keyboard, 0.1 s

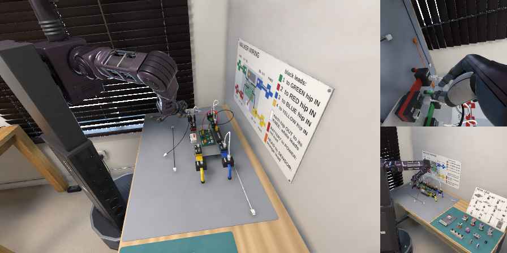R -62 497 773, 55 81 22, -15 -17 97, 2, tips 13 29 105, 13 50 106, 5 38 53, -9 36 47, -18 35 43. Base. Camera 646, -5 60 80, 100 8 0

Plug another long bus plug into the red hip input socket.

> d7 f2 s5 k1 e1 l2 x2
